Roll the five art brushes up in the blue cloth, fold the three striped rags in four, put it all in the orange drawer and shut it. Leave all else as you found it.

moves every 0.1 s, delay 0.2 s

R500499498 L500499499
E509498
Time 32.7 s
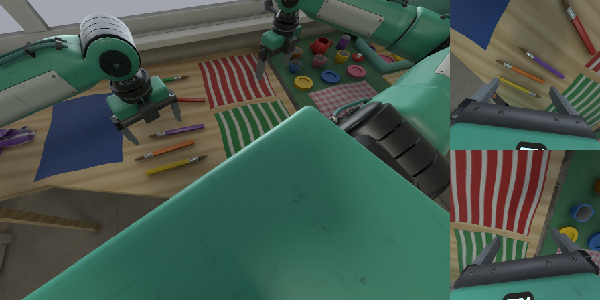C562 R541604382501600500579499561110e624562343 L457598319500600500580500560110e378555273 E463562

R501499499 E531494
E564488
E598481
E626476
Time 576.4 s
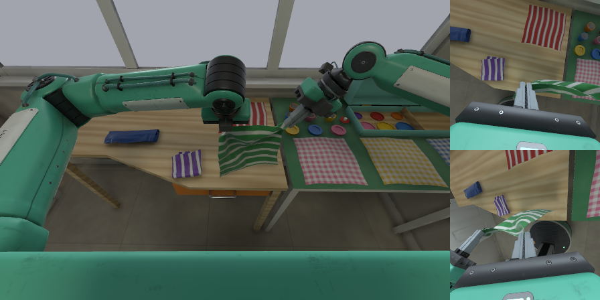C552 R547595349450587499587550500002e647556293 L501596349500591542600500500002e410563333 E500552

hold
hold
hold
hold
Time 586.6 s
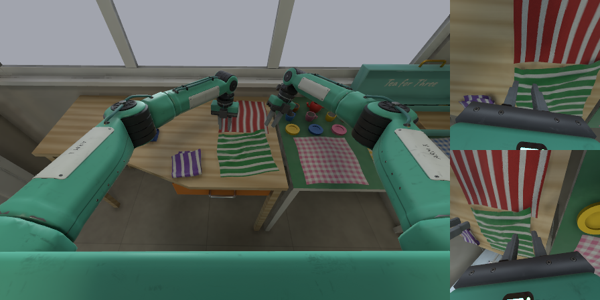C553 R551648401467590471590539518029e597576330 L499648399499599489598499481028e440580334 E500552

R500497498506492499500 L498497498503510499500
R499499497505491500503 L498499497503510499503
R499500496505489501500 L498500495503511499500
R499500495506488501500 L497499493503512498500
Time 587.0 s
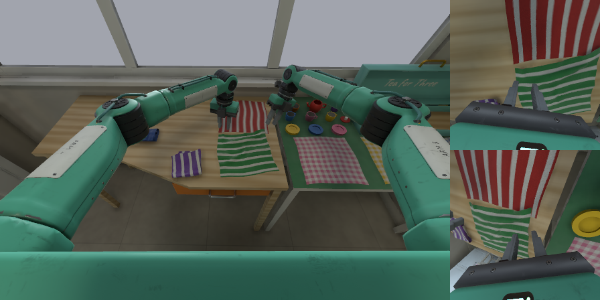C553 R552647401471592475588536532032e599574330 L499647399498600494594499467031e436579335 E500552

R499500493507487500500 L496500492503512498500
R498500492507485501500 L497500491503513497500
R498500492506484501500 L498500490503514497500
R499501491506484501500 L497500489502515497500e486500498
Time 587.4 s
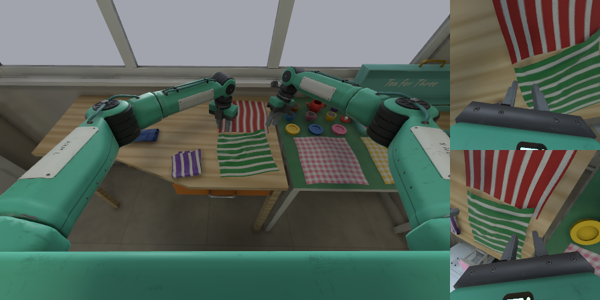C553 R551647399474594479579533551032e603573328 L498647396501600498587499451031e430580334 E500552

R498500490507483501500 L497501488502515497500
R498501490508482501500 L497501487503516497500
R498501490507482501500 L497501486503516497500
R498501489507482501500e507498497 L496501487502515497500
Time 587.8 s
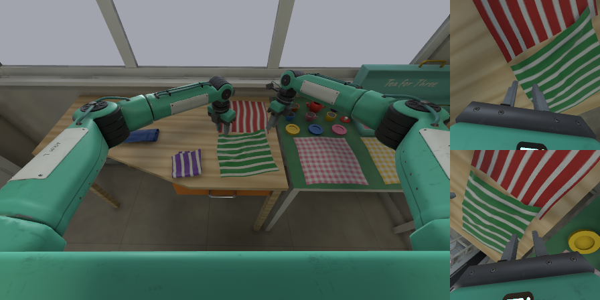C553 R551648395478596483561527575032e608574326 L497648391505600502572498430031e422580333 E500552

R498501489507482502500 L497501487502515497500
R498500489507482502503 L497501486502515497503
R498501489507482501500 L497501486502516497500
R498501489506483501500 L497501486502515497500
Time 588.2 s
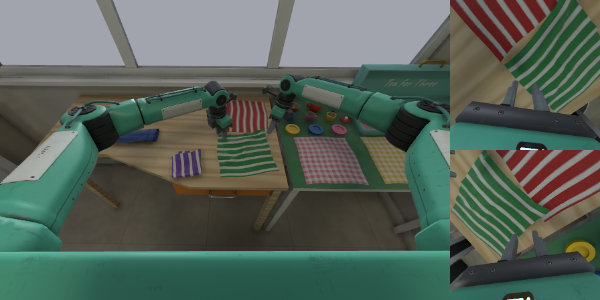C553 R550648391479597487539520590035e612573324 L496649386510599503555497416034e415582331 E500552

R498501489506483501500 L498501486502514497500
R499501489506484501500 L497501487502513497500
R498501490506484501500 L498501487502513497500e489501496
R498501490505486501500 L497501488502512497500e490500497
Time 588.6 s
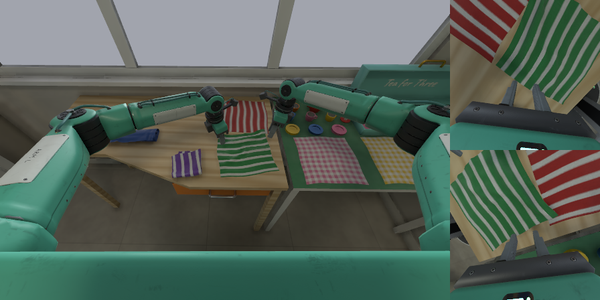C553 R550649388480598491518513598035e617573321 L495649381514599504539498408034e410583329 E500552

R498500491505487501500 L498500489501511497500
R499501492505488501500e504498498 L498500490501510498500
R499500493504489501500e503498498 L498500491501509498500
R499500493503491500500 L498500492501507498500
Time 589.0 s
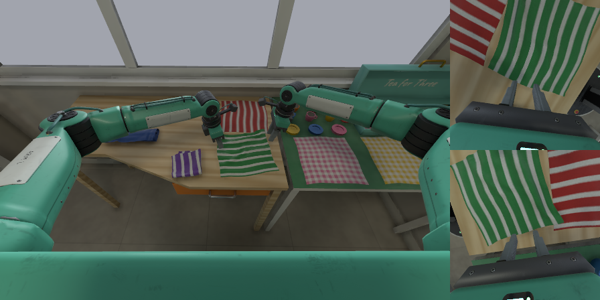C553 R549650384480598495499505600035e620573319 L495650377518598503523499403034e405583328 E500552

R498500494503492500500 L498500493501506498500
R498500496503494500500 L499500495501505499500
R499499497501496500500 L499499496
R500499498500498500500 L500499497500502500500
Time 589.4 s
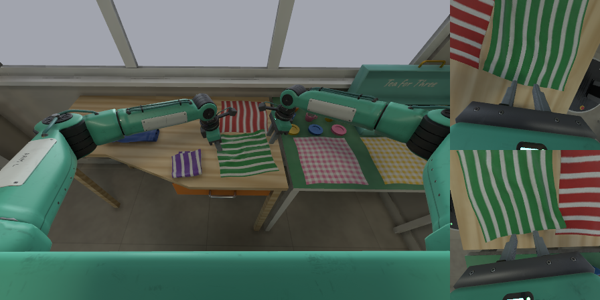C553 R549651382480598497487501599035e621573318 L494651374521598503514500401034e403584327 E500552

hold
hold
hold
hold
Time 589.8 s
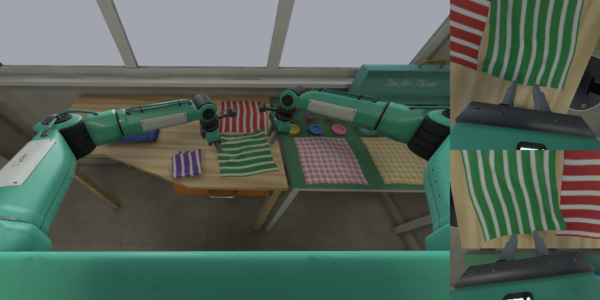C553 R549651382480598496485501599035e621573318 L494651374521598502512500401034e403584327 E500552

hold
L500499500
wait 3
R499502499 L501502499
R498506498 L502506500
R497509497 L503509500
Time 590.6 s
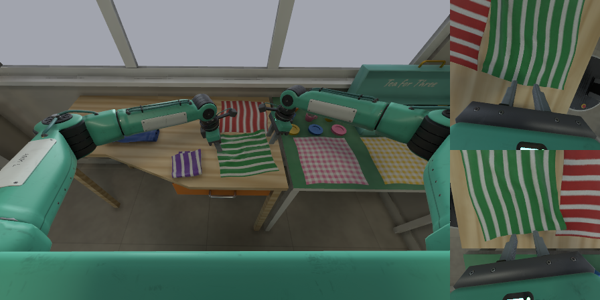C553 R549651382480598497485501599035e621574318 L494651374521598503512500401034e403584327 E500552

R497510496 L503510500500501500500
R496512496 L503511499
R496512496 L503512499
R497511497 L503511499
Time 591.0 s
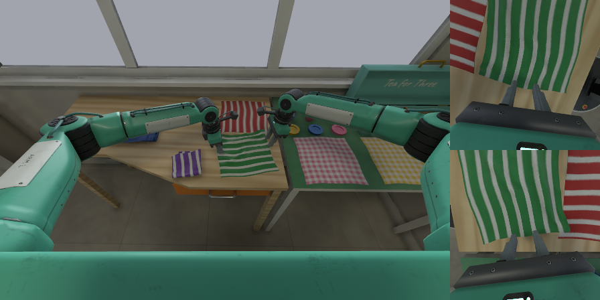C553 R548656381480598496485501599035e620576318 L496656374521598502511500401034e405587327 E500552

R499510497 L502510499
R499510498 L500509499500501500500
R499509499 L499509499
R499506500 L499507500
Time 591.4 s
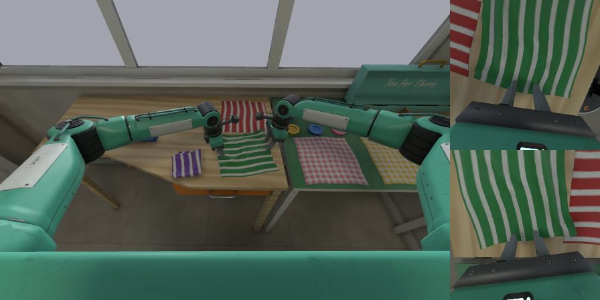C553 R547661380480598496485501599035e619578318 L497661375521598502510500401034e407589326 E500552

R500504499 L500504500
L500502499
hold
L499499499
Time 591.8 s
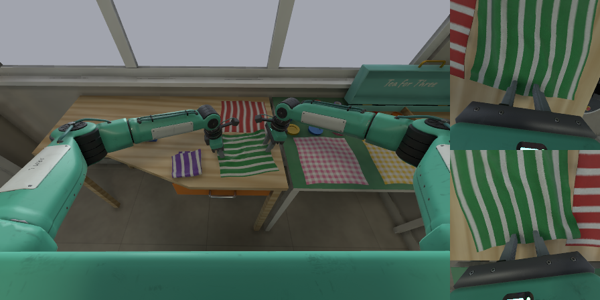C553 R547663380480598496485501599035e619580318 L497663375521598502510500401034e407590326 E500552

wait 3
R500500499 L500500499
R500502499 L500502499
R500503499 L500503499
R499503499 L499503499
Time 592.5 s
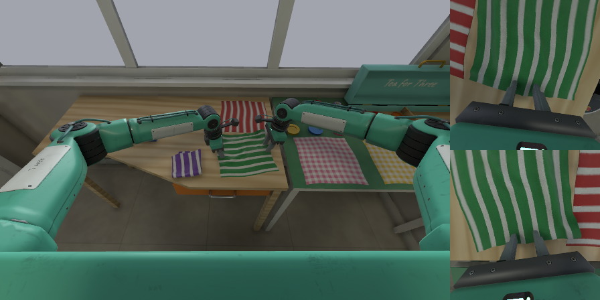C553 R547663380480598496485501599035e619580318 L497663375521598502510500401034e407591326 E500552

R499503500 L499504499
R499503500 L499504499500500500503
R500503499 L499504499500500500503
hold
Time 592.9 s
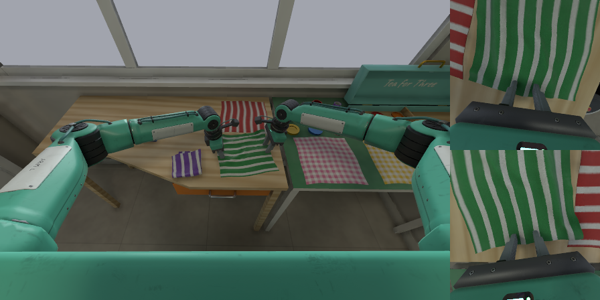C552 R547664381480598497485500599035e618581319 L497664375521598502510500401034e408591327 E500552

L499504499500500500497
hold
hold
hold
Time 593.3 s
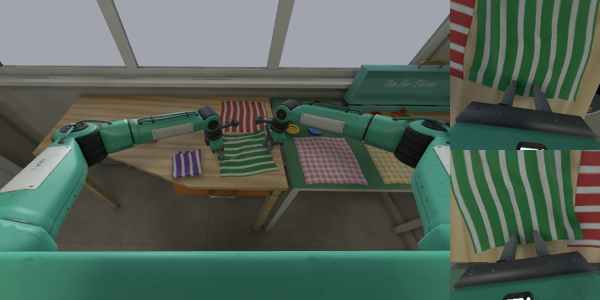C552 R547664381480598497485500599035e619581319 L497664375521598503510500401034e408591327 E500552

hold
R500503499500500500492 L499503498499500500492
hold
hold
hold
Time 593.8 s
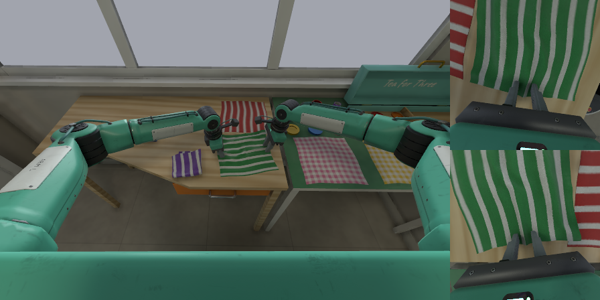C552 R547664381480598497486500599027e619581319 L497663375522598502510500401027e408591326 E500552

R500502499500500500490 L499504499500500500490
hold
hold
R500503499 L500503498
R500503499500500500492 L500503498500500501493
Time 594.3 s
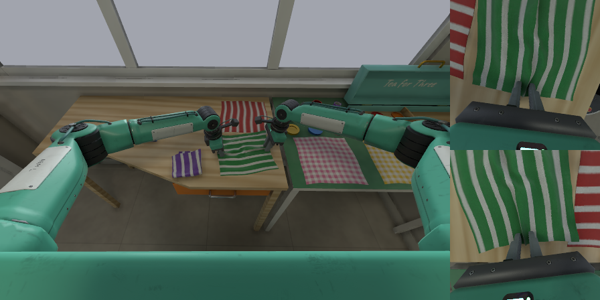C552 R547664381480598497486500599017e619581319 L497664375522598502510500401017e407591326 E500552

hold
L499504498499500500497
hold
R500503499500500500495 L499503499
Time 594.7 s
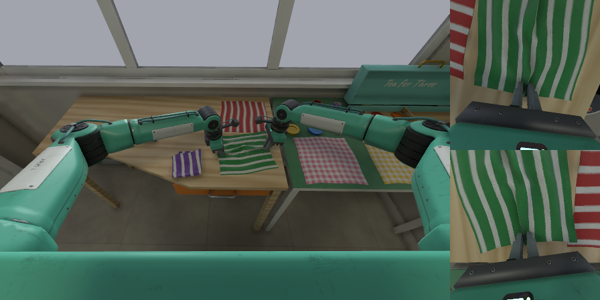C552 R547664381480598497486500599009e619581319 L497664375521598502510500401005e408591327 E500552

R500502499500500500495
R500503499
L499503498500500500495
hold
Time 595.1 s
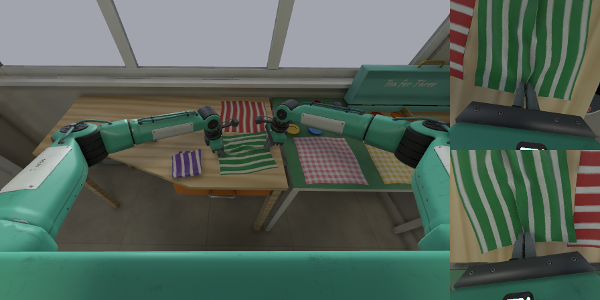C552 R547664381479598497486500599003e619581318 L497664375521598502510500401002e408591327 E500552

L499504499
R500502499
hold
R500503499
L499503499
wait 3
L499504499
hold
hold
L499503499
hold
hold
L499504498
R500502499
L499503499
R500503499
hold
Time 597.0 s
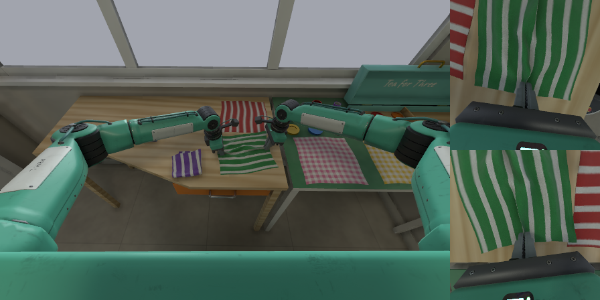C552 R547664381479598497486500599003e619581319 L497664375522598502510500401002e407591326 E500552

L499504499
hold
hold
hold
L499503499
hold
hold
L499504498
R500502499
L499503499
R500503499
hold
L499504499
hold
hold
hold
L499503499
hold
hold
L499504498
R500502499
L499503499
R500503499
hold
L499504499
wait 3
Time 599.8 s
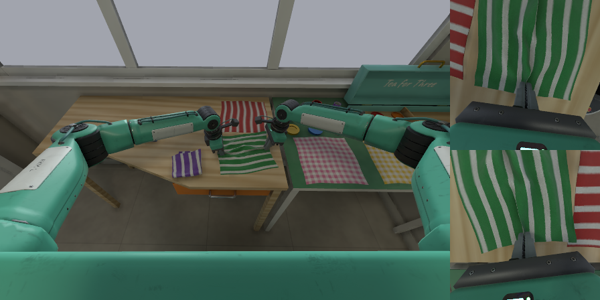C552 R547664381479598497486500599003e619581319 L497664375522598502510500401002e408591326 E500552

R500500499 L499501499
R500497499 L499498499
R499492499 L499493499
R499487499 L499488498
R499485498 L500486498
R499486498 L500486499
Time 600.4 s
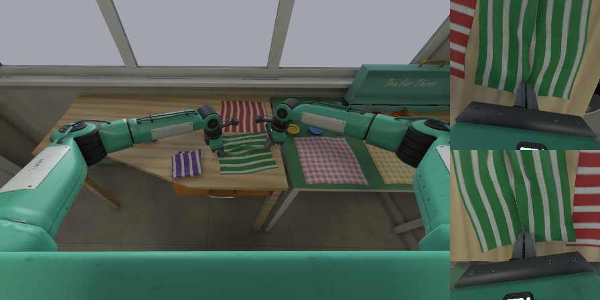C553 R547661380480598497486500599003e619580318 L497661375521598502510500401002e407590326 E500552

R500487499 L500486499
R500488500 L500488499
R499490499 L500491499
R499493499 L500494499
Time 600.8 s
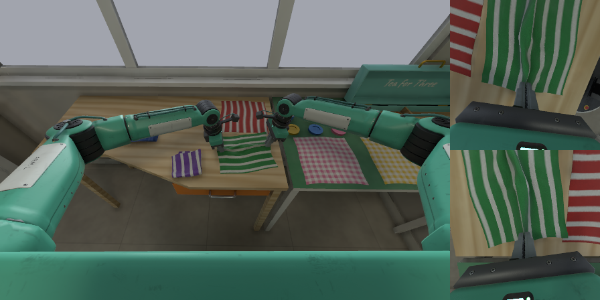C553 R547657380480598497486500599003e621578317 L497656375521598502510500401002e406588327 E500552

L499497499
hold
hold
L500499499
R499498499 L500498499
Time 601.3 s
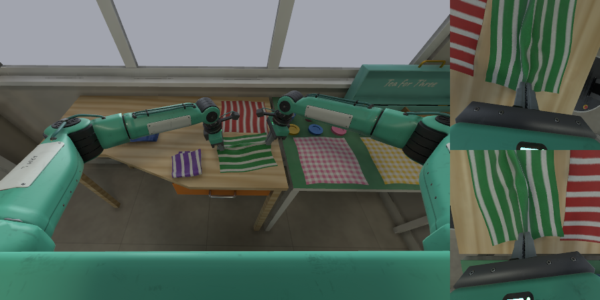C553 R547655380480598497486500599003e621577317 L497655375521598502510500401002e406588327 E500552

R500493499 L499494499
R501488498 L498488498
R501482497 L498482498
R500478497 L499478497
R499475496500501500500e503486501 L499475497
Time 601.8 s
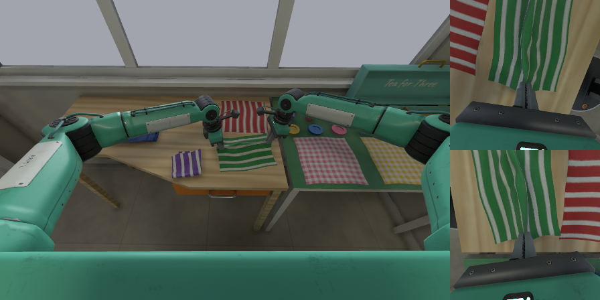C553 R548651380480598497485500599003e622575317 L496651374521598502510500401002e405586327 E500552

R499474495e503487501 L499474497e499486504
R499474495e503488500 L500474497500501500500
R500475495e503491499 L500475496
R500477494500501500500 L500477495
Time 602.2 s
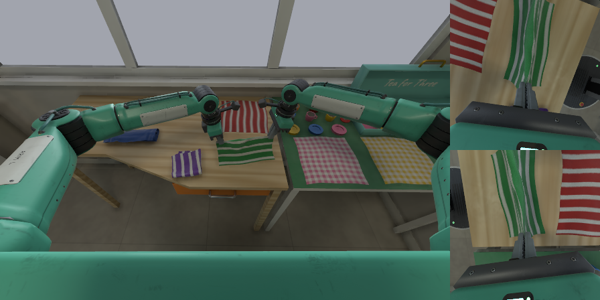C553 R547640379480598497486500599003e624569317 L496640373521598502510500400002e403580328 E500552

R499480493 L499480494500501500500
R499485493500501500500 L499486494
R500490493 L499490494500501500500
R500495491500501500500 L500495493
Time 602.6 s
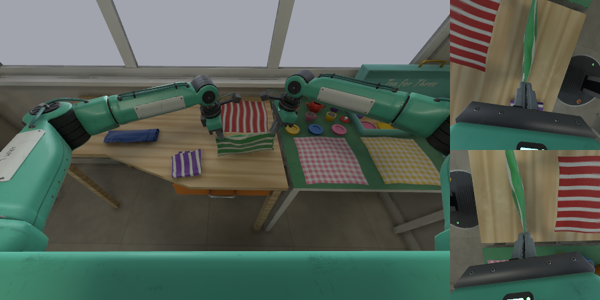C552 R548632376480598498488500599003e626566315 L496632371521598502508500400002e402576328 E500552

R500498488 L500498491500501500500
R500499484500501500500 L499500487
R499499481500501500500 L499499483500502500500
R499499478500502500500 L499499479
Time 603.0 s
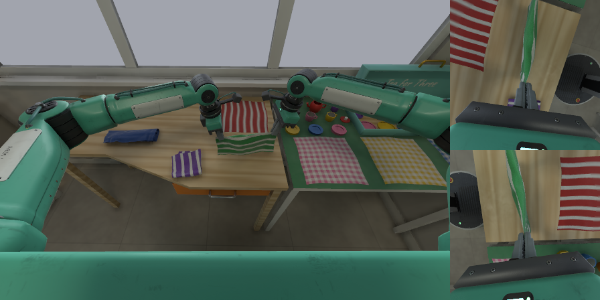C553 R548631371480598498489500599003e629566313 L496631367521598501507500400002e401576328 E500552

R500500475 L500499478500502500500
R500500472499502500500e511498490 L500499476500502500500
R500499471e511496490 L500499474
R499499470500502500500 L499499473499502500500
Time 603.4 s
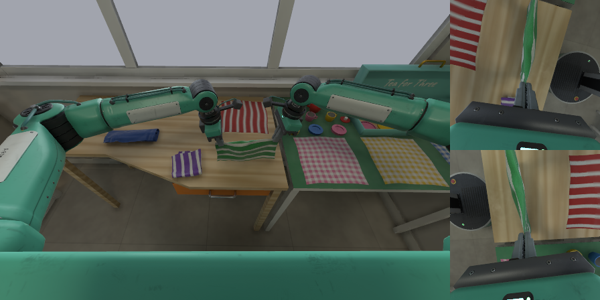C552 R548632362480598498491500600003e634566309 L497631360521598501504500400002e398577327 E500552

R499499469500502500500 L499499472
R500500469 L500500472500502500500e496499498
R500500470500501500500 L500500473500502500500
R500500472500502500500 L499499475500502500500
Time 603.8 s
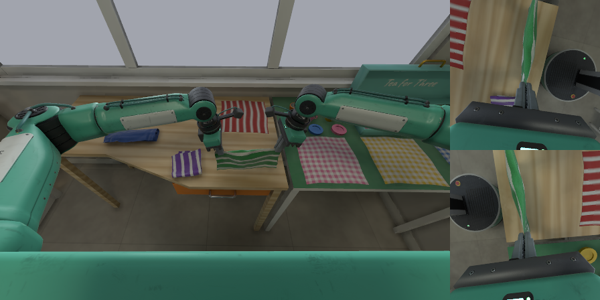C552 R548631350479598499494500600003e638565304 L497631348521598500502500400002e395577325 E500552

R500499473 L499499475
R500499475 L500499477500501500500
R499499478500501500500 L500500480
R499499482 L500500483500501500500
